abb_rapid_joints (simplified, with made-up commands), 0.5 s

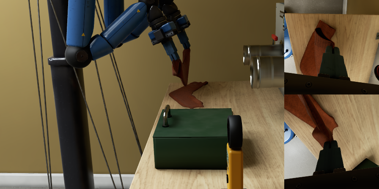R joints -30 -17 144 -19 -109 128, 346 -143 181, 40 -12 -91, 87 -28 42, 2. L joints -22 -12 141 -12 -110 -84, 376 144 181, 37 6 -93, 92 -18 35, 2. Torso joints 816. Base. Camera 469 -1682 453, -16 95 -25, 99 15 -6
T_ROB_R: MoveAbsJ [-29.7,-17.4,144.4,-18.8,-108.7,128.4], v10, fine, tool0;
T_ROB_R: g_MoveTo 2.4;
T_ROB_L: MoveAbsJ [-21.8,-12.2,141.1,-11.9,-109.5,-83.8], v10, fine, tool0;
T_ROB_L: g_MoveTo 2.3;
Set_torso [816.4];
Set_base [0.0,0.0,0.0];

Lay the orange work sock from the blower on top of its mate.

T_ROB_R: MoveAbsJ [-33.8,-22.9,142.7,-15.3,-107.8,124.5], v150, fine, tool0;
T_ROB_R: g_MoveTo 0.0;
T_ROB_L: MoveAbsJ [-25.1,-20.4,141.5,-13.0,-109.3,-85.7], v150, fine, tool0;
T_ROB_L: g_MoveTo 0.0;
